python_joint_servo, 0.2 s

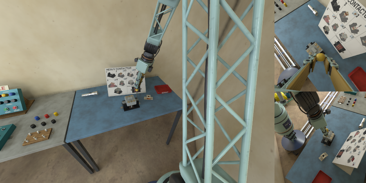R joints 12 24 114 25 35 -71, 737 -73 239, 20 20 -96, 63 -78 -3, 32. Torso joints 143. Base. Head -20 38. Camera 61 180 725, 74 -27 -61, -34 -94 0
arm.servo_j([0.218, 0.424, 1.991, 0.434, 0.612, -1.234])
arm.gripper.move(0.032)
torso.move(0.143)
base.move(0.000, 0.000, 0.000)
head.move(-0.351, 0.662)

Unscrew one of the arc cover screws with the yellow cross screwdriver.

arm.servo_j([0.223, 0.453, 1.936, 0.404, 0.700, -1.509])
arm.gripper.move(0.000)
